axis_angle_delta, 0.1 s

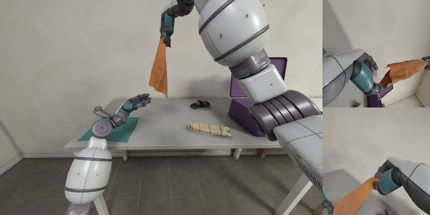R 897 -22 1271, 45 13 -88, 85 24 47, 0, tips 22 53 151, 30 71 155, 6 68 152. L 859 77 1004, 11 -93 34, -99 -12 -1, 52, tips 21 -22 153, 30 -94 155, 6 -94 155. Base. Head 0 24. Camera 284 0 1214, 91 0 -41, 0 -100 0

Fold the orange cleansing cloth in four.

right position: -0.3 -0.1 0.1; rotation: 0.06 0.00 1.00 8.5; thumb: 0.2 1.9 -0.8; index: -0.2 -1.6 -0.6; middle: 0.0 -0.3 -0.1
left position: 0.0 0.0 0.0; gripper: 5.2; thumb: 0.0 0.0 0.0; index: 0.0 0.0 0.0; middle: 0.0 0.0 0.0
base: 0.0 0.0 0.0
